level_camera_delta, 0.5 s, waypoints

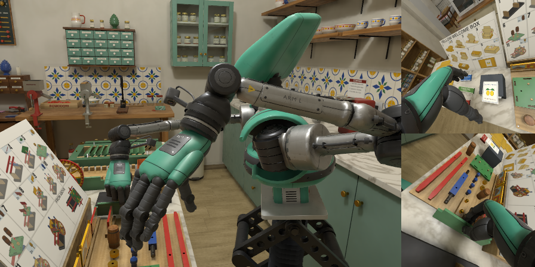R -232 450 829, -3 99 16, 18 17 -97, 2, tips 15 38 124, 24 56 125, 7 56 126, -10 40 60, -21 40 54. L -55 236 387, -1 100 0, 72 1 69, 96, tips 15 12 123, 21 -106 124, 4 -106 125, -13 -107 122, -28 -104 102. Base. Camera 1366, 0 25 97, 100 -2 0

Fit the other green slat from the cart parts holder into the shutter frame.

R505460524485498496498t501514496i499494498m499494497r500501497l500501497 L500500500501500499500 B500500500
